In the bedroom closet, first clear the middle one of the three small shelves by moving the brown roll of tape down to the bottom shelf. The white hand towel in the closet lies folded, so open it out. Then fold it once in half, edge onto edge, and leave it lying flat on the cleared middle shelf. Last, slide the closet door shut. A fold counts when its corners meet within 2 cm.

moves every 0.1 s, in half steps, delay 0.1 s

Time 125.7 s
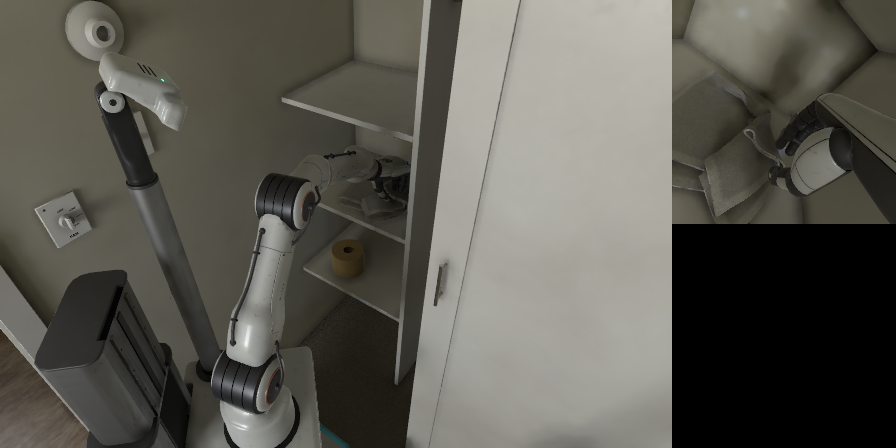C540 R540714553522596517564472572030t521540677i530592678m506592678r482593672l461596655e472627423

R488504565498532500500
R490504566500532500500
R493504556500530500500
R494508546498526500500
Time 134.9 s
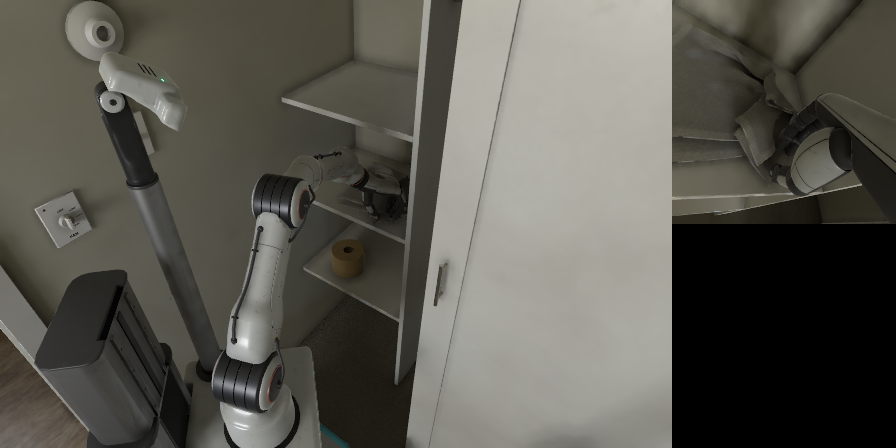C540 R531727541510599500587491548026t521544676i530591678m506591678r482591673l461594655e469631428

hold
R498504498
hold
R500506498
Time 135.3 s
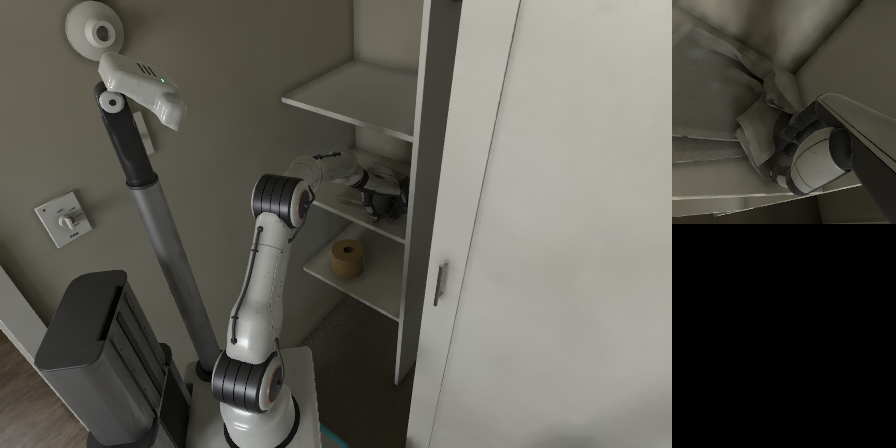C540 R531727541511599500587490548025t521544676i530590678m506590678r482591673l461594655e469631428

Rt500498501
R500506496
Ri500501499
Rt500497500
hold
Rt500504500i500498501m500495500r500496500l500496500
Rm500494500r500495500l500495500
Ri500497500m500494499r500495500l500495500
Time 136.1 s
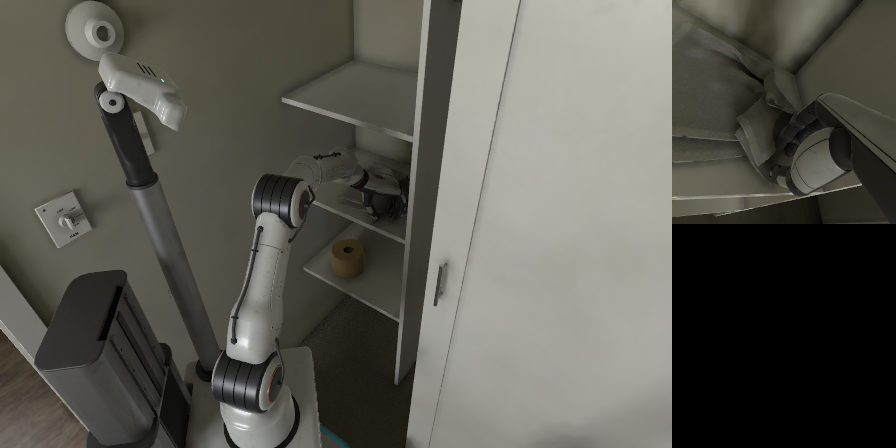C540 R531727541511599500587490548025t521544676i530590677m506589678r482590673l461593655e469631428

Rt500505500i500494500m500494500r500495500l500495500
Rt500505500m500494500r500495500l500495500
Rt500505500i500495500m500495500r500495500l500495500
Rt500505500i500493500m500494500r500495500l500495500
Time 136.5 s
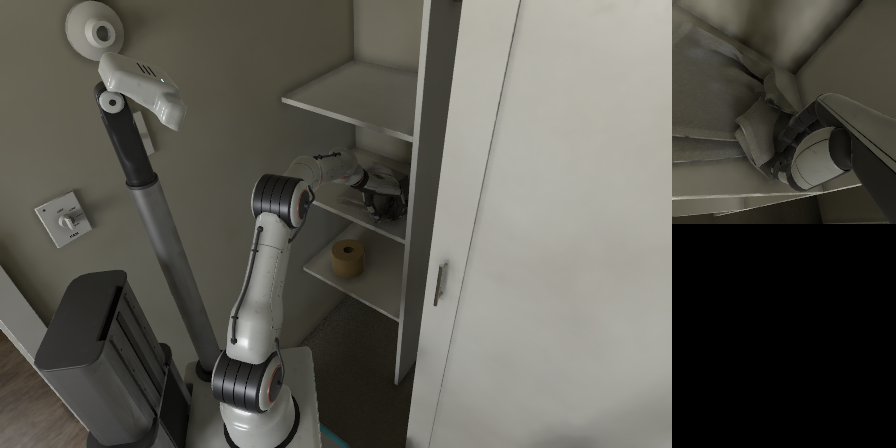C540 R531728541511599500587490548012t521550677i530585678m506581678r482583673l461586655e469631428

Rt500505500m500494500r500495500l500495500
Rt500505500i500493500m500494500r500495500l500495500
Rt500505500i500492499m500494499r500494500l500495500
Rt500505500i500492499r500494500l500495500
